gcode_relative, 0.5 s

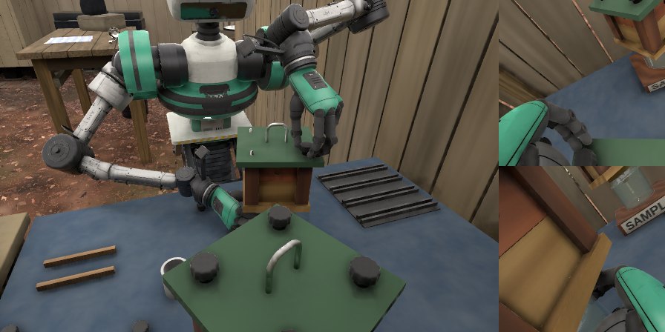R 476 45 58, 17 96 -21, 99 -17 1, 79, tips 15 -3 124, 24 91 126, 6 90 125, -10 43 56, -22 42 51. L 540 89 253, -1 -2 -100, -96 -27 1, 31, tips 15 -23 125, 24 -70 125, 7 -70 125, -10 -40 65, -21 -40 59. Base. Camera 994 -168 513, -82 26 -51, 30 95 0

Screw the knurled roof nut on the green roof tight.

T1 G91 G1 X0.0 Y0.0 Z0.0 A0.0 B0.0 C0.0 S63.9
T2 G91 G1 X0.1 Y2.1 Z0.8 A0.2 B0.1 C56.0 S31.3
T2 M100 (little) 0.0 1.0 0.6
